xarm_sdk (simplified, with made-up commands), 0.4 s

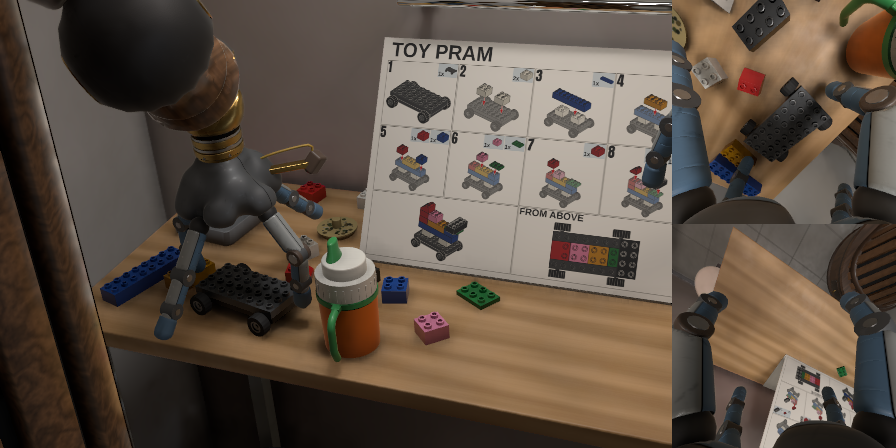R 603 -336 220, 0 0 -100, 0 100 0, 195, tips 0 -110 179, 109 0 179, 0 109 179, -109 0 179. L 436 229 46, 5 0 -100, 3 -100 0, 155, tips 0 87 179, 146 0 158, 0 -88 179, -146 0 158. Base. Camera -314 -594 716, 66 58 -48, 62 -78 -10
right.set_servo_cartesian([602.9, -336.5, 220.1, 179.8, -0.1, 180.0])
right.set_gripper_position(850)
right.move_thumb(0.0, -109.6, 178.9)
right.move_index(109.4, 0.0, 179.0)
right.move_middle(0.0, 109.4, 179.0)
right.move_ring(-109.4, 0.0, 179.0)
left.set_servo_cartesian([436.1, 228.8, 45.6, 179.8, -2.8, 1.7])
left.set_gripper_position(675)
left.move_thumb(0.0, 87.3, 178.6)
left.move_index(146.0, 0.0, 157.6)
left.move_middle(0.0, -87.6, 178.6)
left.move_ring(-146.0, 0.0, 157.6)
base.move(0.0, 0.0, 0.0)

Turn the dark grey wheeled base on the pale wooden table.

right.set_servo_cartesian([602.8, -335.6, 220.0, 179.8, -0.1, 180.0])
left.set_servo_cartesian([436.1, 228.4, 33.2, 179.8, -2.9, 1.6])
left.set_gripper_position(558)
left.move_thumb(0.0, 75.8, 178.6)
left.move_index(145.9, 0.0, 157.1)
left.move_middle(0.0, -72.7, 178.5)
left.move_ring(-145.8, 0.0, 157.1)
base.move(0.0, 0.1, 0.0)
